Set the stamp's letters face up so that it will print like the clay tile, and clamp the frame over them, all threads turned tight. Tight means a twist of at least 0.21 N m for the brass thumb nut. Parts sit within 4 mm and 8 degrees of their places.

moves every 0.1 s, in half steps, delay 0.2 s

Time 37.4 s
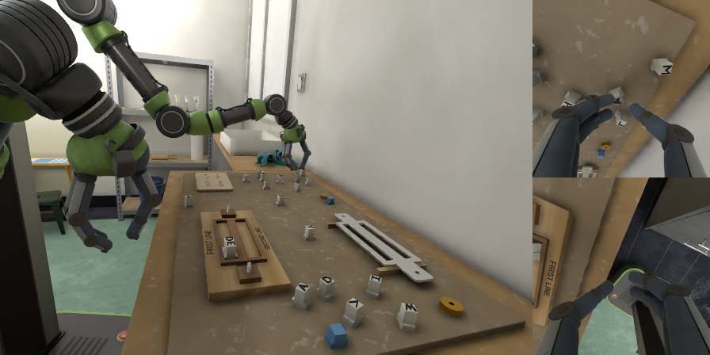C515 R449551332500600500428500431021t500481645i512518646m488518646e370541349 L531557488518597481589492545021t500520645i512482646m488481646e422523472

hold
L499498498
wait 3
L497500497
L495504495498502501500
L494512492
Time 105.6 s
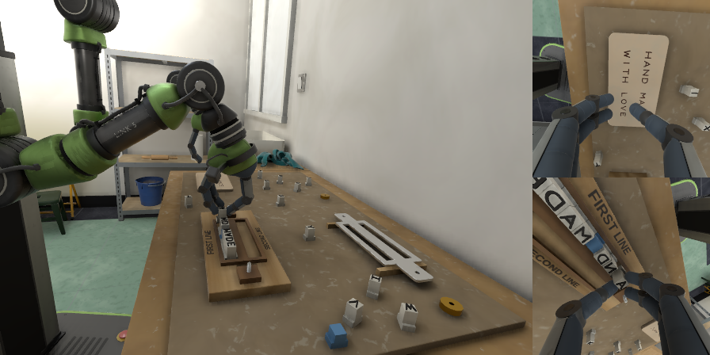C515 R480557375485595527404480517008t500487645i512513647m488511645e394537353 L452549460499600500597501522021t500520646i512481647m488481646e363541461

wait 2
R501500496500504500500
R502502492502506499500
R502504490502506499500
R501506494
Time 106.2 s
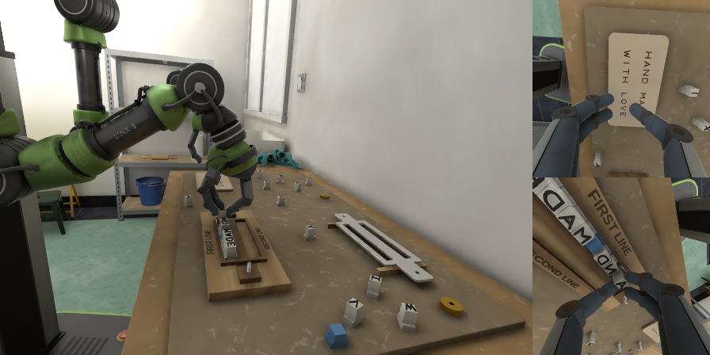C515 R480557375485595527404480518008t500487645i512513647m488511645e394537353 L452549460499600500597501522021t500520646i512481647m488481646e363541461

R501508496500502500500
R498510500
R498510500
R498508500500496500500
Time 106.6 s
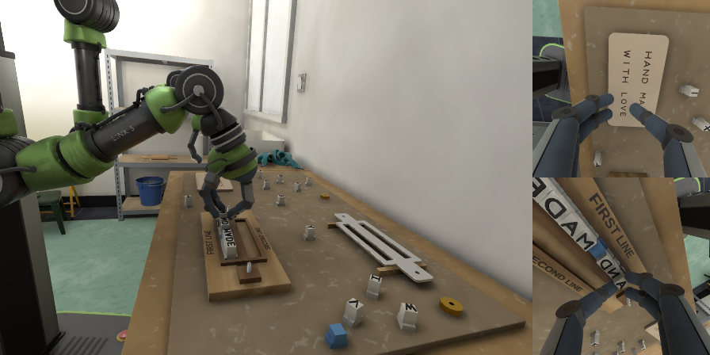C515 R480558374486595528404480520008t500487645i512513647m488511645e393537353 L452549460499600500597501522021t500520646i512481647m488481646e363541461

hold
hold
hold
hold
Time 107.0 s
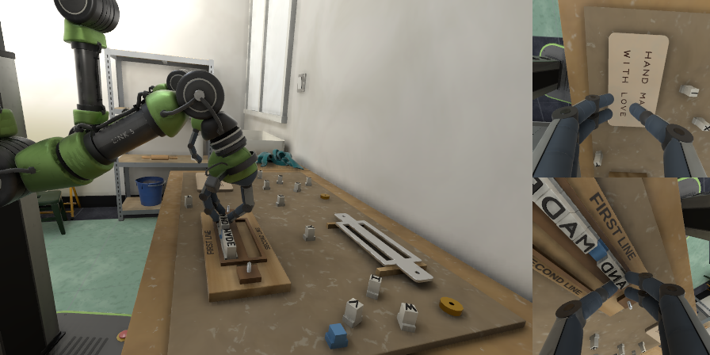C515 R480560374485595528404480519008t500487645i512513647m488511645e393538353 L452549460499600500597501522021t500520646i512481647m488481646e363541461

R498500500t500507498i500491497m500497499
Rt500507497m500496499
R498502500t500502499i500497499m500499500
Rt500498500i500501500m500503501
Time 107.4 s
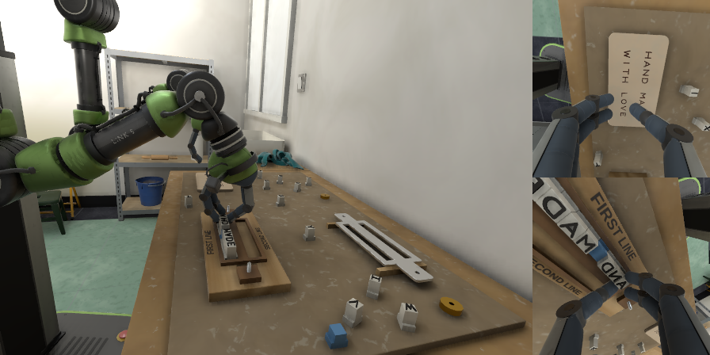C515 R480560374485595528404480519006t500488645i512513647m488509645e393538353 L452549460499600500597501522021t500520646i512481647m488481646e363541461

Rt500497501i500502500m500505501
Rt500496500i500503499m500506500
Ri500503500m500503500
Rt500497500i500502500m500502500
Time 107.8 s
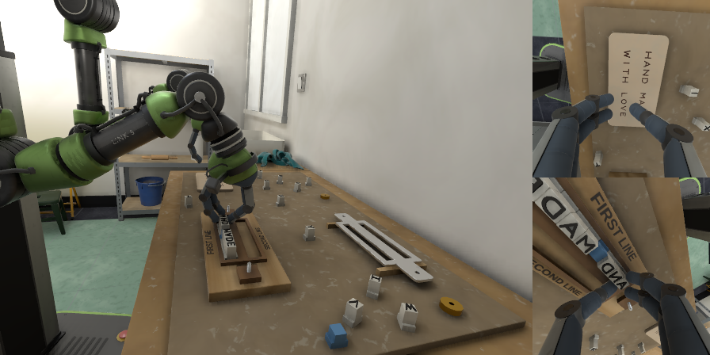C515 R480560374485595528404480519012t500485646i512516647m488513645e393538353 L452549460499600500597501522021t500520646i512481647m488481646e363541461

R498498501m500502501
hold
Rm500502501
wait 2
R498482500m500501500
R501464496500504500500t500498500i500501500m500503500
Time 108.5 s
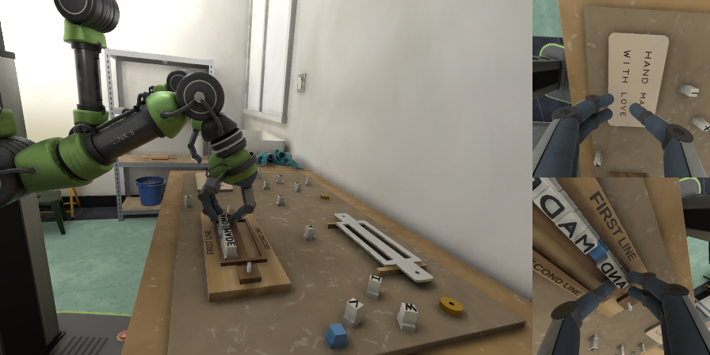C515 R480560374485595528404480519017t500483645i512517647m488516646e393538353 L452549460499600500597501522021t500520646i512481647m488481646e363541461

R518440484502522499500
R543430469504548499500
R573442448509582498500
R598466432511610497500
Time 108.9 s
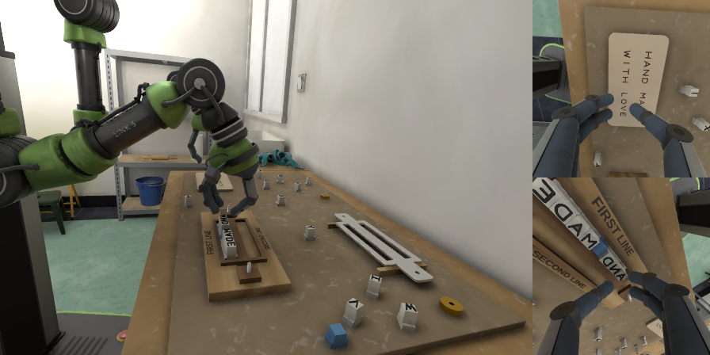C515 R483552372489595530406480529020t500481645i512518647m488519646e397536353 L452549460499600500597501522021t500520646i512481647m488481646e363541461

R613486421512628495500
R618496416510636492500
R620498417509638490500
R622498417507640487500
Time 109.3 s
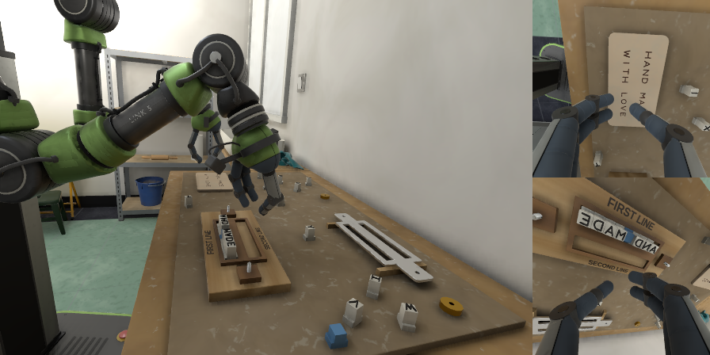C515 R501548361514592536444477580021t500481645i512518647m488519646e407532351 L452549460499600500597501522021t500520646i512481647m488481646e363541461

R622498417504640484500
R623498420500638484500
R618498422498634485500
R613500429495626486500
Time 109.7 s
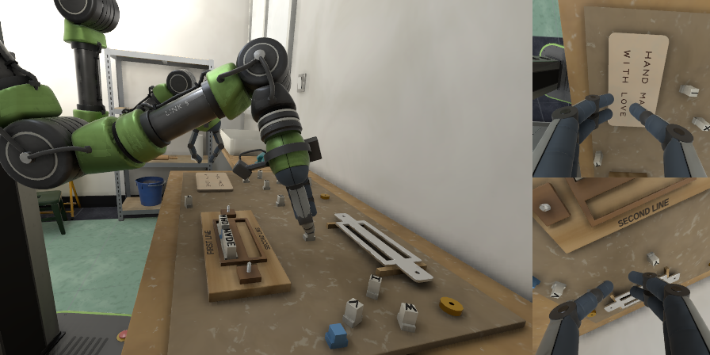C515 R523548347542589516516475595021t500481645i512518647m488519646e421525352 L452549460499600500597501522021t500520646i512481647m488481646e363541461

R594510439495606488500
R571526454494582490500
R543534469495552495500
R518534484499528498500
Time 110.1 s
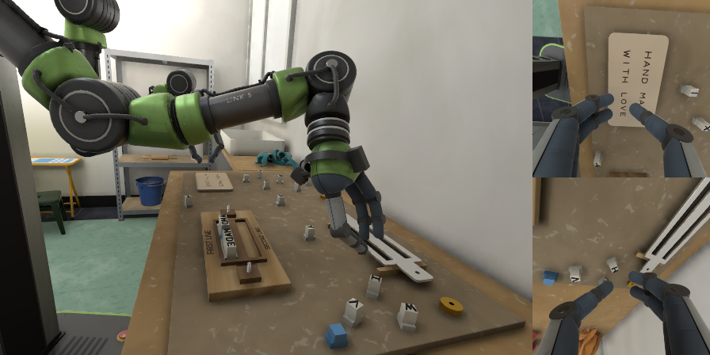C515 R540550335548586484568474568021t500481645i512518647m488519646e439509353 L452550460499600500597501522021t500520646i512481647m488481646e363541461

R503528495
R499522498
R498514500500500498500
R498508500
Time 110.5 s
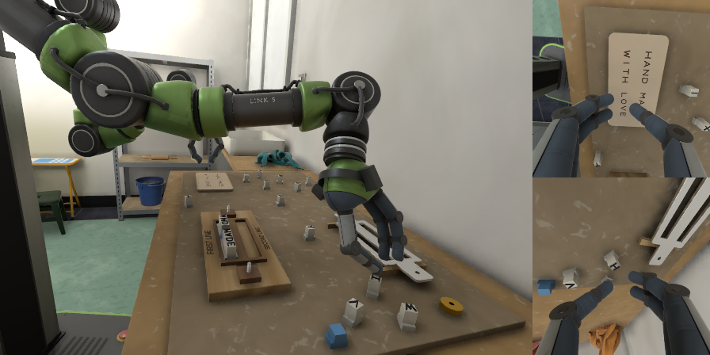C515 R543556333547586478576474559021t500481645i512518647m488519646e443503353 L452549460499600500597501522021t500520646i512481647m488481646e363541461

hold
hold
hold
R496508501
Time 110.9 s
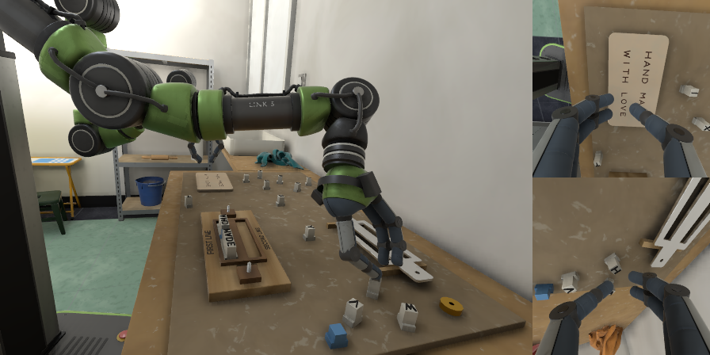C515 R543557333547585478576473560021t500481645i512518647m488519646e443504353 L452549460499600500597501522021t500520646i512481647m488481646e363541461

R496518501500498500500
R496528501
R496530501
R496526501
R498520501
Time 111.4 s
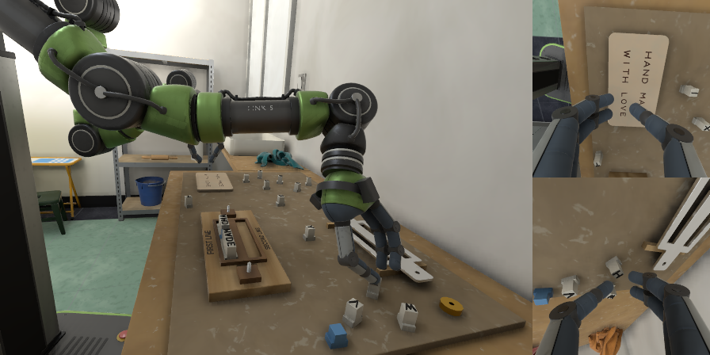C515 R543560333547585478575473560021t500481645i512518647m488519646e443504353 L452549460499600500597501522021t500520646i512481647m488481646e363541461

hold
hold
hold
Rt500504500i500495500m500496500
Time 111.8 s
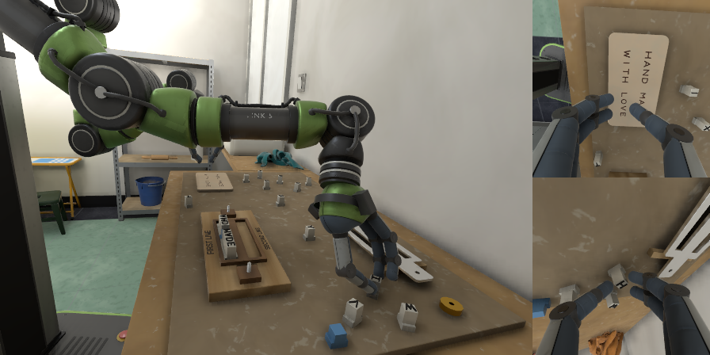C515 R542564334547585478575473560021t500481645i512518647m488519646e443504353 L452549460499600500597501522021t500520646i512481647m488481646e363541461

Rt500505500i500494500m500495500
Rt500505500i500494500
Rt500505500i500496500m500495500
Rt500501499i500498499m500499500
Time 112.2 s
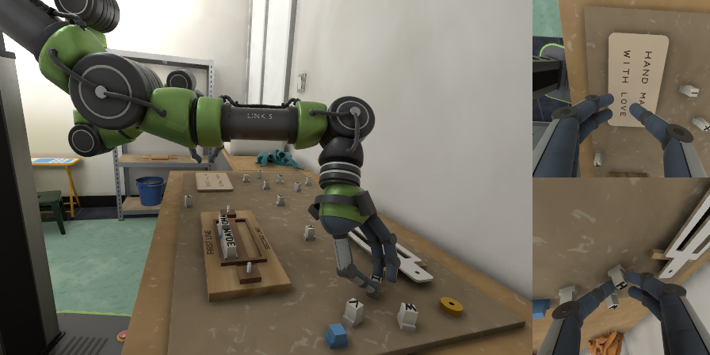C515 R543564334548585478575473560012t500485646i512513647m488515646e443504353 L452549460499600500597501522021t500520646i512481647m488481646e363541461

Rt500504498i500496498m500498499
Rt500503498
Rt500504499i500495498m500498499
hold
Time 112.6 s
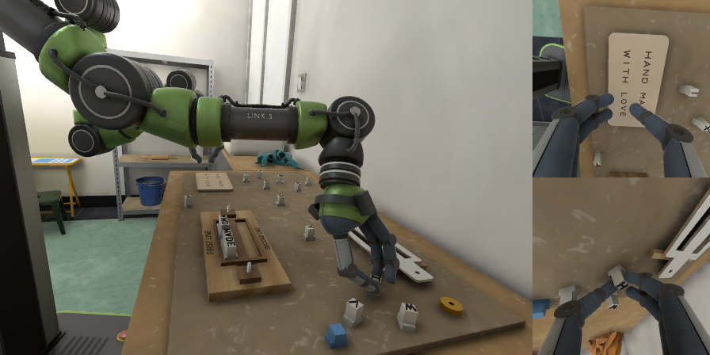C515 R543564334548585478575473560009t500486645i512513647m488512646e443504353 L452549460499600500597501522021t500520646i512481647m488481646e363541461

hold
R496482499500498500500
R494462500500496500500
R484432508500484500500
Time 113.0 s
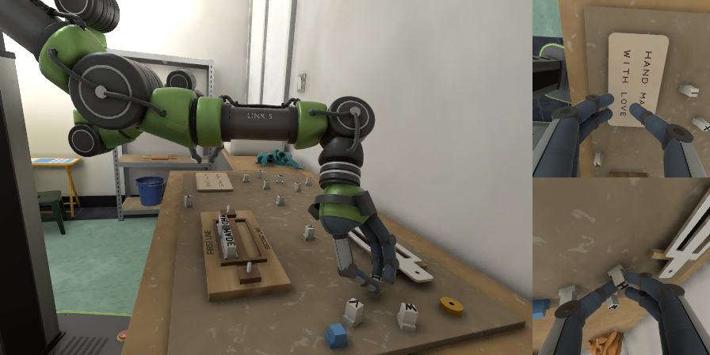C515 R542563334548585478575473560008t500487645i512513647m488511645e443504353 L452549460499600500597501522021t500520646i512481647m488481646e363541461

R468412519500468500500
R441422537502442500500
R415446553502416500500
R391472565500394500500
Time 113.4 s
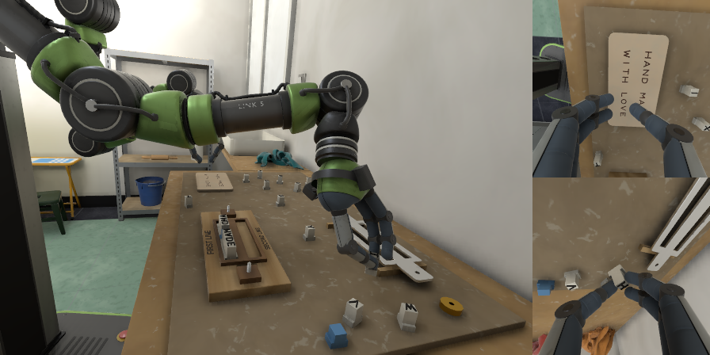C515 R539551337550585487564473572008t500487645i512513647m488511645e436512353 L452550460499600500597501522021t500520646i512481647m488481646e363541461

R378488575500378498500
R370494581500368498500
R370496583502364499500
R372496583502364499500
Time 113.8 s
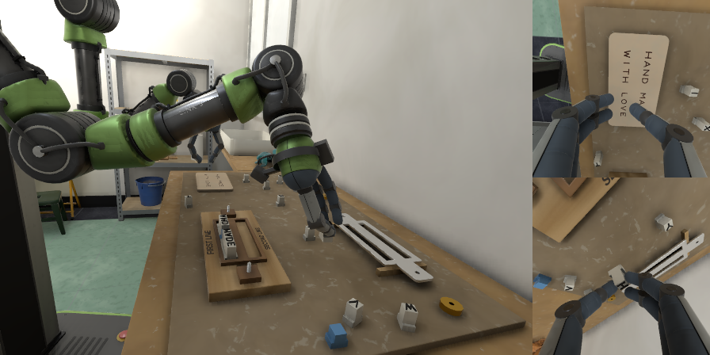C515 R520548349548585521508472596008t500487645i512513647m488511645e415528352 L452549460499600500597501522021t500520646i512481647m488481646e363541461

R373498586502362499500
R375498588502362499500
R377498589502364500500
R386500583504374501500
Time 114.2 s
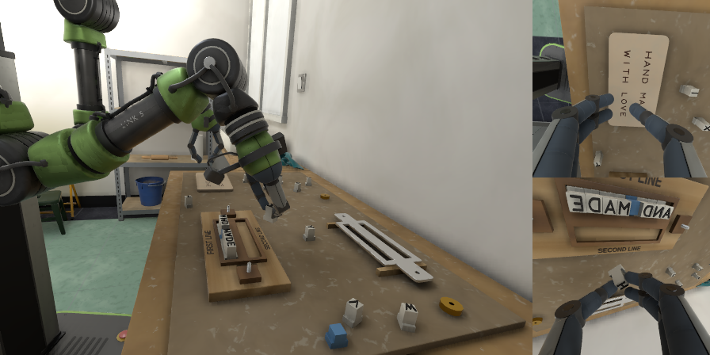C515 R498548364519585549438471573008t500487645i512513647m488511645e400535350 L452549460499600500597501522021t500520646i512481647m488481646e363541461

R401502572504390501500
R429512552504420501500
R458524529502454500500
R483534512
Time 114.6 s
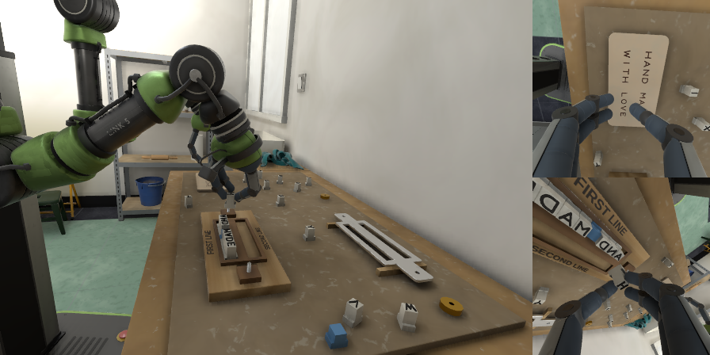C515 R481548376485584551407471521008t500487645i512513647m488511645e396536350 L452549460499600500597501522021t500520646i512481647m488481646e363541461

R493534504
R498530501
R498522500
R498516500
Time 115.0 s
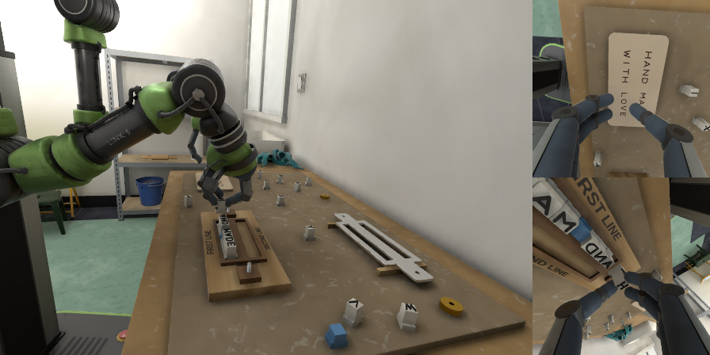C515 R479554378480584550405470513008t500487645i512513647m488511645e394537350 L452549460499600500597501522021t500520646i512481647m488481646e363541461

R498510500
hold
R498502500
hold
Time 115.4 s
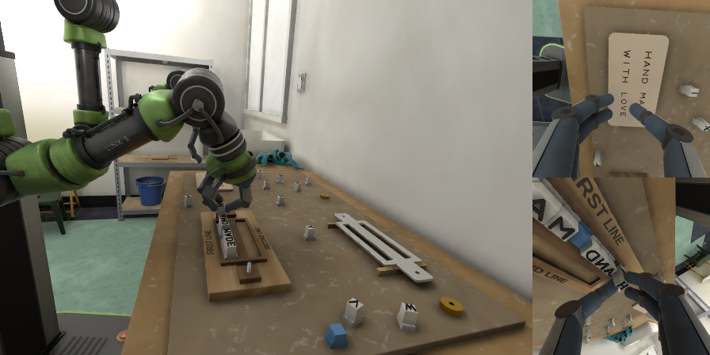C515 R479556378480584550405470513008t500487645i512513647m488511645e393537350 L452549460499600500597501522021t500520646i512481647m488481646e363541461

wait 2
R500500498
R503502497500498498500
R503504495
R503506497500498498500
hold
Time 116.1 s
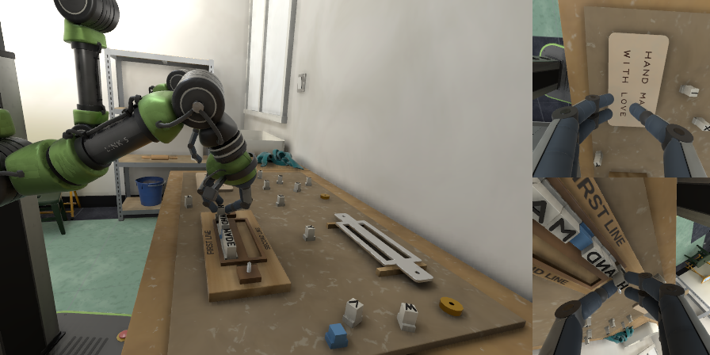C515 R479557377481584550405471513008t500487645i512513647m488511645e393537350 L452549460499600500597501522021t500520646i512481647m488481646e363541461

R499504498
R498508500
R498512500
R498510500500498498500
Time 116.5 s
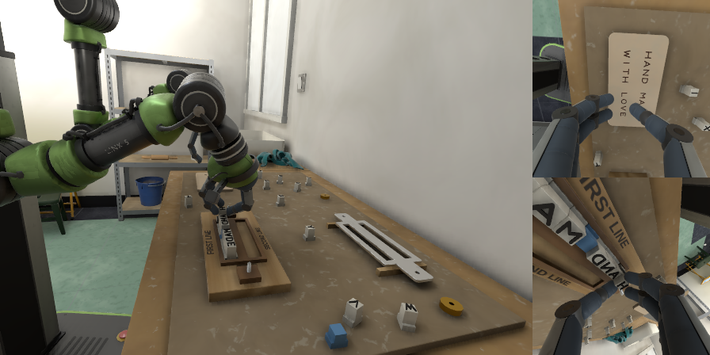C515 R479558377481584550405471512008t500487645i512513647m488511645e393537350 L452549460499600500597501522021t500520646i512481647m488481646e363541461

R498506500500496498500
hold
hold
R498500500500498500500
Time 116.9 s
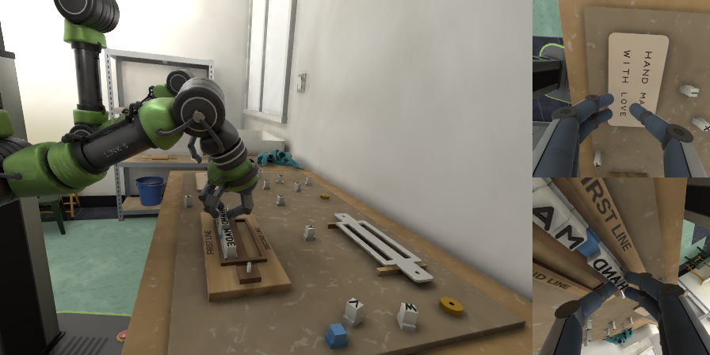C515 R479559377481584550405472511008t500487645i512513647m488511645e393538350 L452549460499600500597501522021t500520646i512481647m488481646e363541461

hold
hold
hold
R498500500t500507497i500492497m500497499
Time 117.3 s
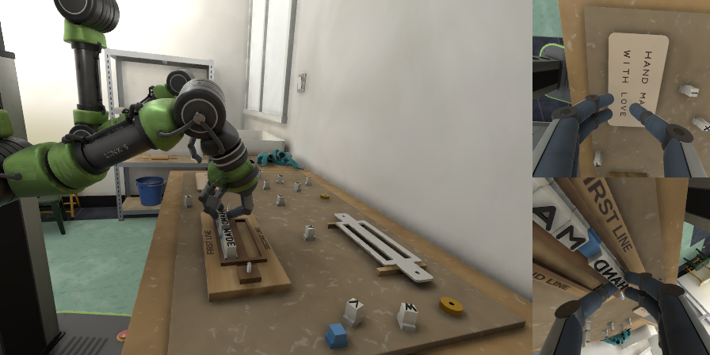C515 R479560377480584550405472510008t500487645i512513647m488511645e393538350 L452549460499600500597501522021t500520646i512481647m488481646e363541461

R500502500m500496498
Rt500502499i500497499m500499500
Rt500498501i500501500m500503501
Rt500496501i500502500m500505501
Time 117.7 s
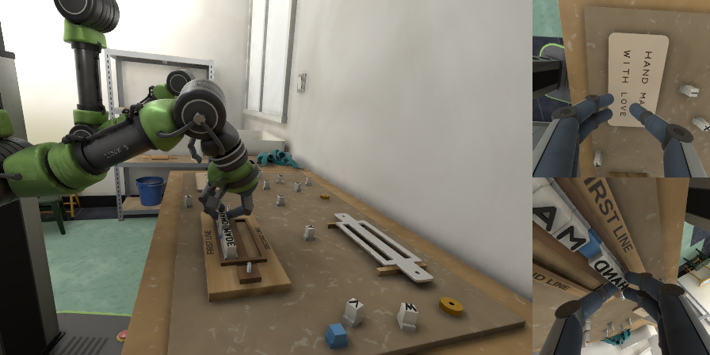C515 R479560377480584550405472510006t500488644i512513647m488508644e393538350 L452549460499600500597501522021t500520646i512481647m488481646e363541461

Rt500496501i500503500m500506501
Rt500497500m500503500
Ri500502500m500502500
Rt500498500m500502501
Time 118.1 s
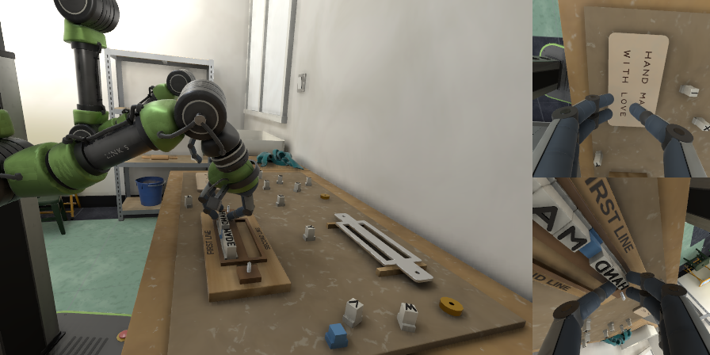C515 R480560377480584550405471510015t500483645i512516647m488514645e393538350 L452549460499600500597501522021t500520646i512481647m488481646e363541461

hold
Rm500502501
Rm500502500
hold
Rm500501500
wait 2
R498482500
R499464498498506500500t500499500i500501500m500501500
R510454486496536499500
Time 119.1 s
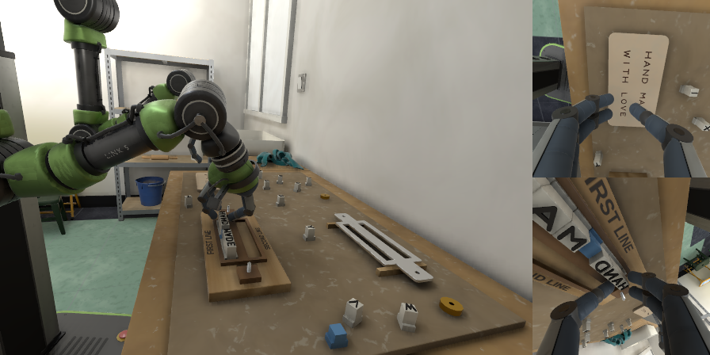C515 R479559377480584550405471510018t500482645i512517647m488517646e393538350 L452549460499600500597501522021t500520646i512481647m488481646e363541461

R519456472492572500500t500499500
R531470458487606501500
R537482452485624500500
R542490449485634502500
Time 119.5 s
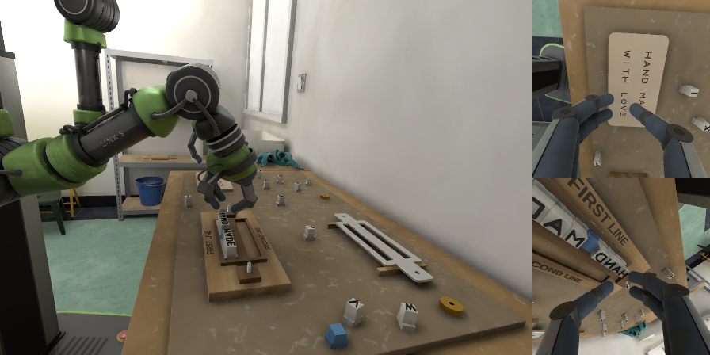C515 R483553373496586551413472541020t500481646i512518647m488518646e392538350 L452549460499600500597501522021t500520646i512481647m488481646e363541461

R546494448486638505500
R552494447488638505500
R563492448489634503500
R589482448494622492500
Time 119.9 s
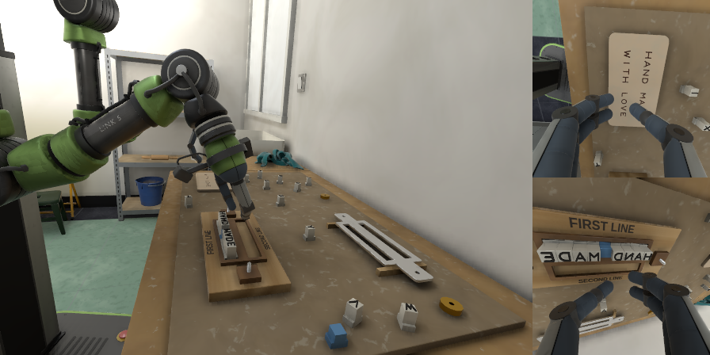C515 R491552364528590534468475592020t500481646i512518647m488518646e394537353 L452549460499600500597501522021t500520646i512481647m488481646e363541461

R618474449497608479500
R638470450504598468500
R647472448513594464500
R648480446530600464500
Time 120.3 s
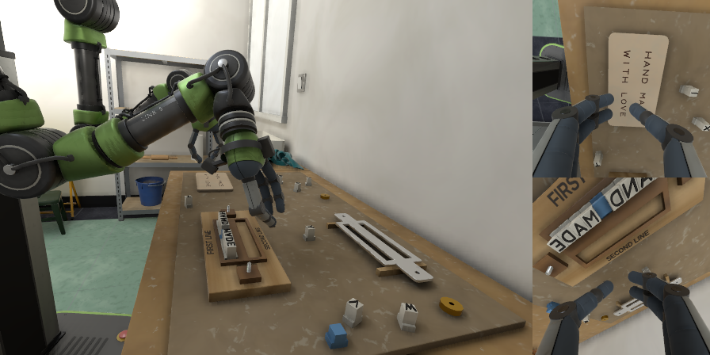C515 R509549355549587507529476593020t500481646i512518647m488518646e409531356 L452550460499600500597501522021t500520646i512481647m488481646e363541461

R641490447544606466500
R620500448557614471500
R595510452566616477500
R563516454571618487500
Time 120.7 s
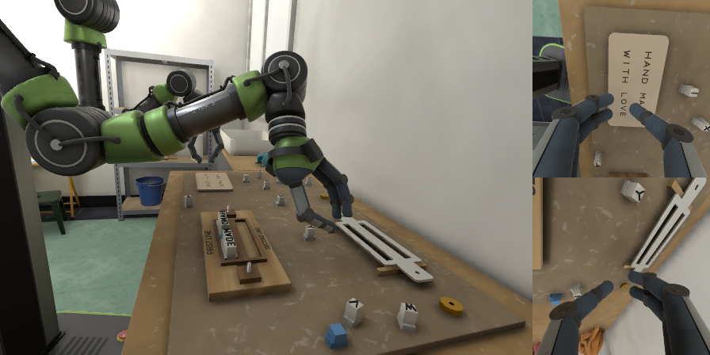C515 R534547347563577490568451555020t500481646i512518647m488518646e427520355 L452550460499600500597501522021t500520646i512481647m488481646e363541461

R538520456571620497500
R513520456570622509500
R495516455567622519500
R474508454563622528500
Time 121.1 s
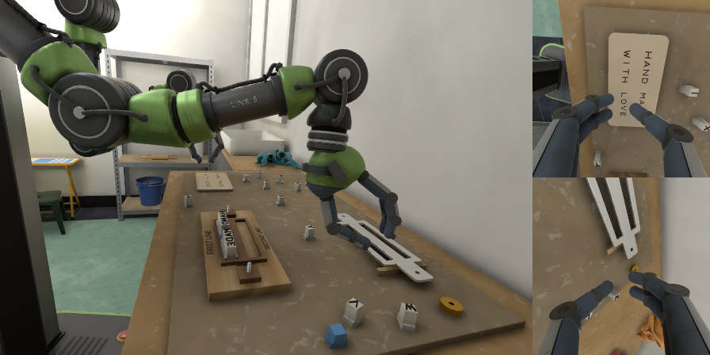C515 R542550339555581479578441480020t500481646i512518647m488518646e440508349 L452549460499600500597501522021t500520646i512481647m488481646e363541461

R456502452559620537500
R437498449552620546500
R427496447547620549500
R444496445538622536500
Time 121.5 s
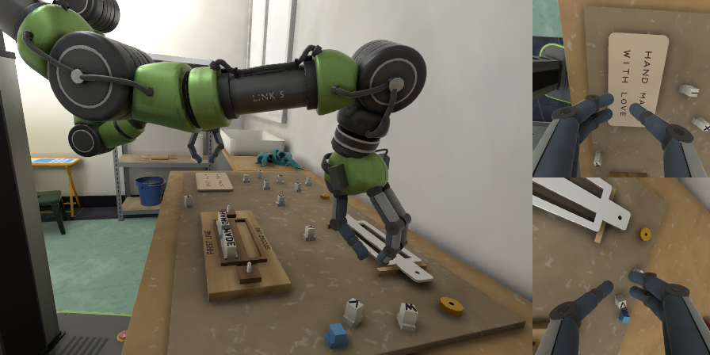C515 R536552331523595481548472417020t500481646i512518647m488518646e446498339 L452549460499600500597501522021t500520646i512481647m488481646e363541461

R470498445528622519500
R497504454517610506500
R511508466511590499500
R511516480505558497500
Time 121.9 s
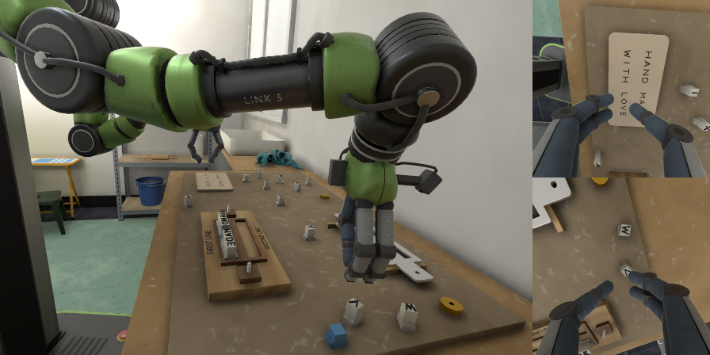C515 R530552322498600493486493401020t500481646i512518647m488518646e444499330 L452549460499600500597501522021t500520646i512481647m488481646e363541461

R506522491
R501522496
R498518500
R498512500
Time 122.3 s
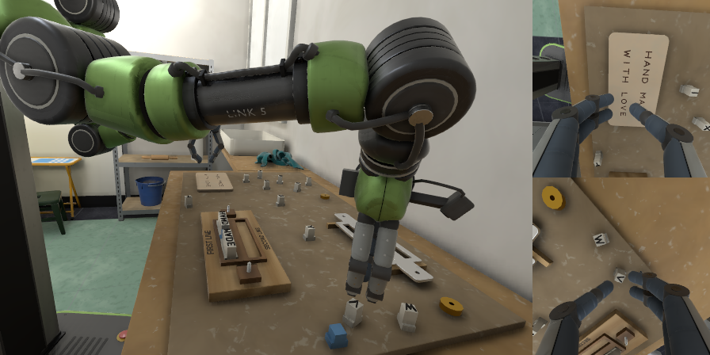C515 R531556320497600496462495408020t500481646i512518647m488518646e443501329 L452549460499600500597501522021t500520646i512481647m488481646e363541461

hold
R498502501
hold
hold
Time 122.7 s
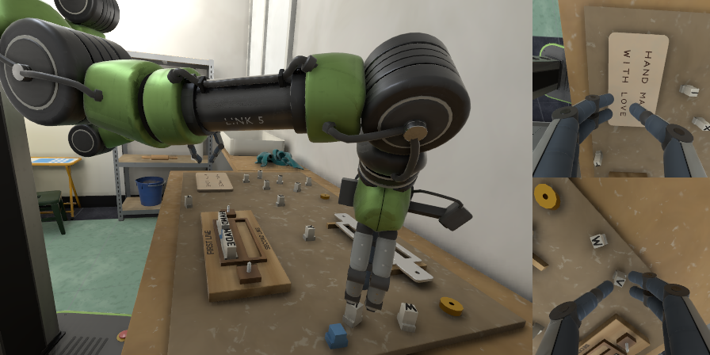C515 R531557320498600496462495408020t500481646i512518647m488518646e442501329 L452549460499600500597501522021t500520646i512481647m488481646e363541461

hold
R498506501500504498500
R497516503500510498500
R497526503
R498530501
R498524501
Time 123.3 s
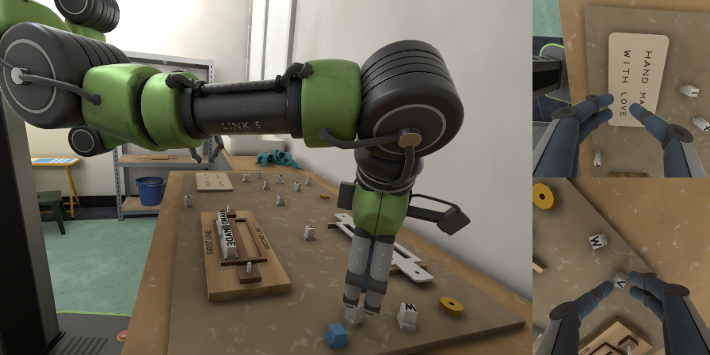C515 R531560320498600496458496409020t500481646i512518647m488518646e441502329 L452549460499600500597501522021t500520646i512481647m488481646e363541461

R498518501
hold
R498504501
hold
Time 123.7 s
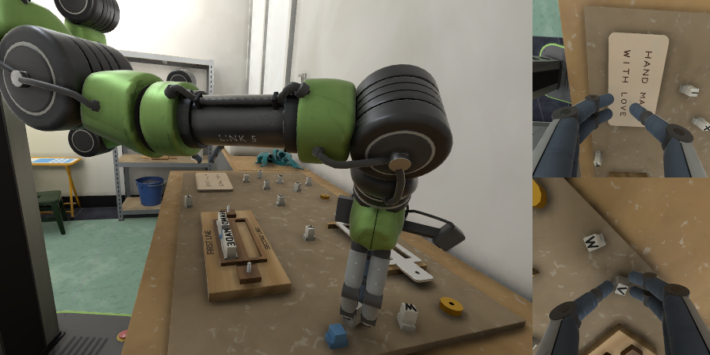C515 R531564320498600496458496410020t500481646i512518647m488518646e441502330 L452549460499600500597501522021t500520646i512481647m488481646e363541461

Rt500504500i500495500m500496500
Rt500505500i500494500
Rt500505500i500494500m500496500
Rt500505500m500495500
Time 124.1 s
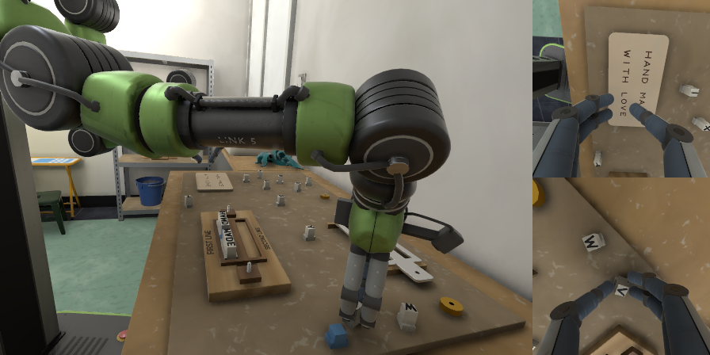C515 R531564320498600496458496410014t500484646i512515647m488516646e441502329 L452549460499600500597501522021t500520646i512481647m488481646e363541461

Rt500502499i500498499m500499500
Rt500504498i500496498m500497499
hold
Rm500496498
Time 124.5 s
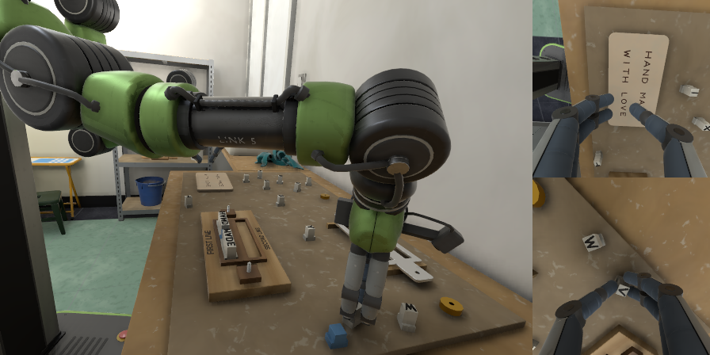C515 R531564320498600496458496410008t500487645i512511646m488514647e441502329 L452549460499600500597501522021t500520646i512481647m488481646e363541461

hold
hold
R498484501500502500500m500496499
R495468503
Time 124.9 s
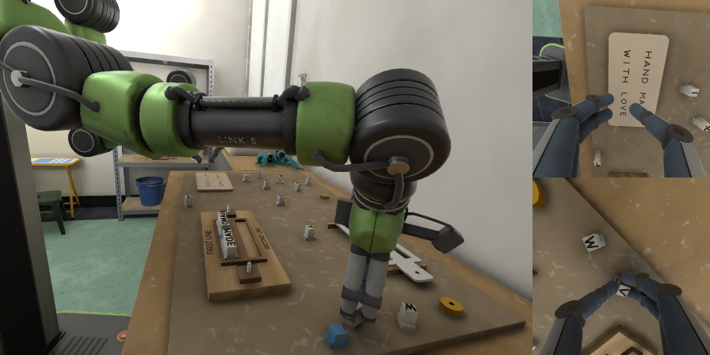C515 R531564320498600496458496410006t500487645i512508645m488514646e441502329 L452549460499600500597501522021t500520646i512481647m488481646e363541461

R490438508500504500500
R479418519500506500500
R454420544498514501500
R425438570497522503500
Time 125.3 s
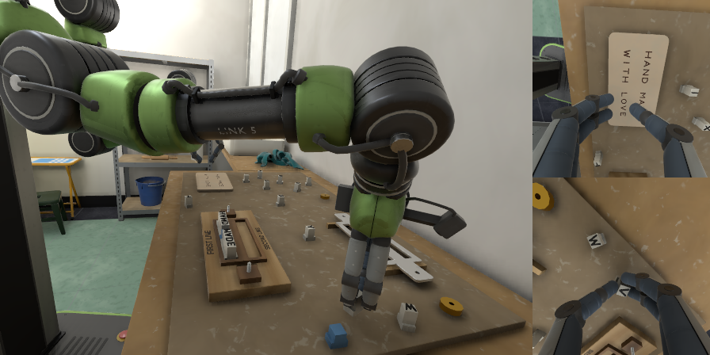C515 R531556321499600496456496410007t500487645i512508645m488514647e440505330 L452549460499600500597501522021t500520646i512481647m488481646e363541461

R403462591499528506500
R390480600499532506500
R387494604499534506500
R390500602499534506500
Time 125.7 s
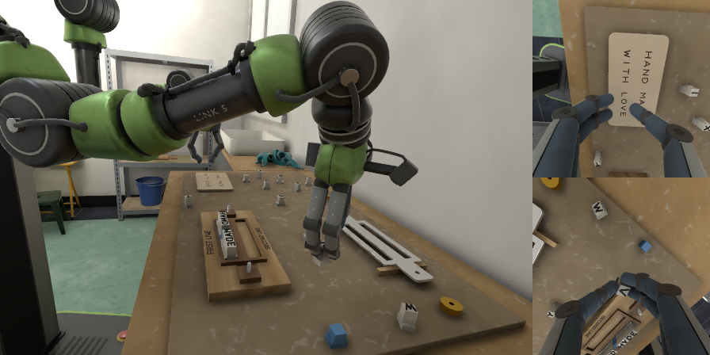C515 R517548334496600495444494418006t500487645i512508645m488514647e429518338 L452549460499600500597501522021t500520646i512481647m488481646e363541461

R403502589499532506500
R420508573501526504500
R447520547
R473530524501508502500
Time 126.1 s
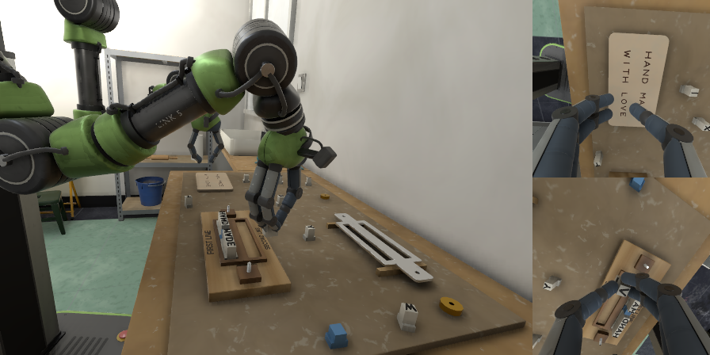C515 R500548349493600495430491429006t500487645i512508645m488514647e415529346 L452549460499600500597501522021t500520646i512481647m488481646e363541461

R490534508
R496532501
R498526500
R498520500
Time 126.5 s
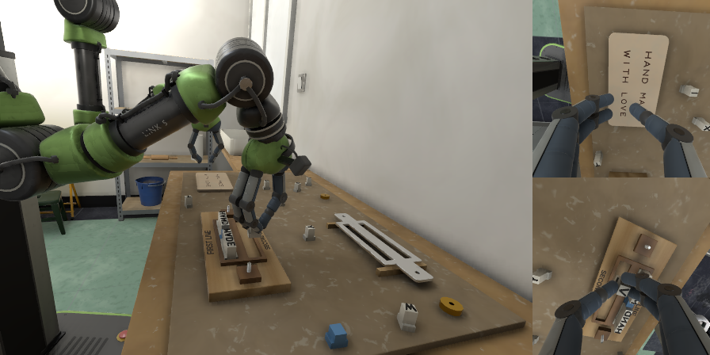C515 R497554352491600496427491432006t500487645i512508645m488514647e410531347 L452549460499600500597501522021t500520646i512481647m488481646e363541461

R498512501
R498508501t500502500m500495498
R500504500
hold
